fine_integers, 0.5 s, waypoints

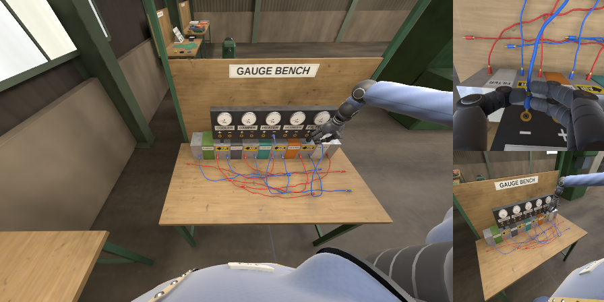R 727 -688 231, 18 -2 -98, 12 99 0, 4, tips 0 -14 159, 15 11 160, -15 14 161. Base. Camera 134 -22 884, 67 -9 -73, -14 -99 -1
72731,-68757,23106,1832,29529,-181,363,0,-1400,15899,1517,1056,15984,-1517,1370,16091,0,0,0

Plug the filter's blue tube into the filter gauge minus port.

74090,-69149,23306,1739,29538,-194,0,0,-788,15579,1517,659,15754,-1517,719,15782,14,21,1
